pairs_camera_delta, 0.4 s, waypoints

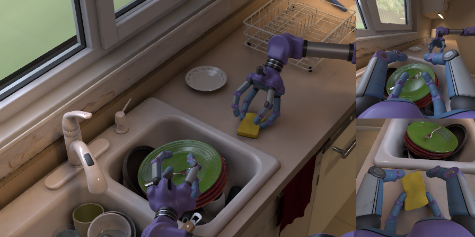R 245 -1 2004, -41 91 -5, -32 -9 94, 82, tips 0 -51 179, 52 0 179, 0 51 178, -51 -1 178. L 5 134 1694, 18 -65 74, 68 -46 -57, 66, tips 0 43 179, 43 0 179, 0 -43 179, -42 0 179. Camera 1362, -3 -75 -66

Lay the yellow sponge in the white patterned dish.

R: position x=-34 y=-8 z=+13 rotation rx=-0.4 ry=-0.1 rz=+0.0 grip=+1 thumb thumb_x=+0 thumb_y=+0 thumb_z=+0 index index_x=+0 index_y=+0 index_z=+0 middle middle_x=-4 middle_y=+0 middle_z=+0 ring ring_x=-1 ring_y=+3 ring_z=+1 | L: position x=+0 y=+0 z=+0 grip=+1 thumb thumb_x=+0 thumb_y=-1 thumb_z=+0 index index_x=+0 index_y=+0 index_z=+0 middle middle_x=+0 middle_y=+0 middle_z=+0 ring ring_x=+0 ring_y=+0 ring_z=+0
